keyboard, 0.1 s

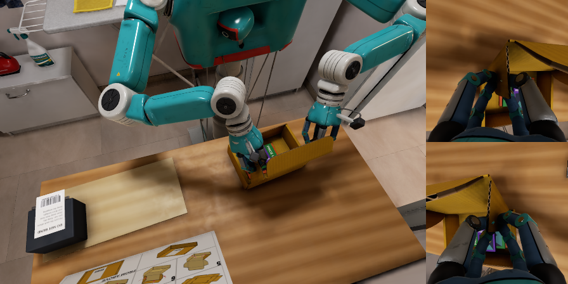R 108 551 237, 36 86 -36, -76 50 41, 5, tips 0 -8 124, 9 0 122, 0 10 122, -8 0 124. L 284 555 299, -4 86 -50, -31 -49 -81, 5, tips 0 9 124, 8 0 122, 0 -9 123, -9 0 123. Base. Camera 708, -1 87 49, 100 1 0

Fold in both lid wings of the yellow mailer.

R> a5 s2 q8 l1 x5 L> d5 w1 e8 j1 x5
